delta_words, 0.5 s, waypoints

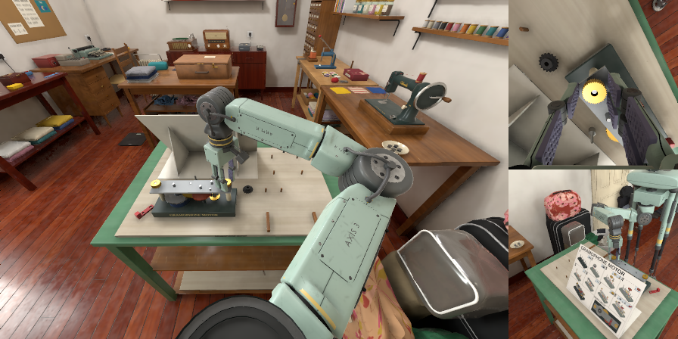R -89 419 414, -1 100 0, -58 0 -81, 37. Camera 1315, 0 67 74, 100 0 0

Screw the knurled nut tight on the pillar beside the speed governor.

R down 1 cw 10 close 37
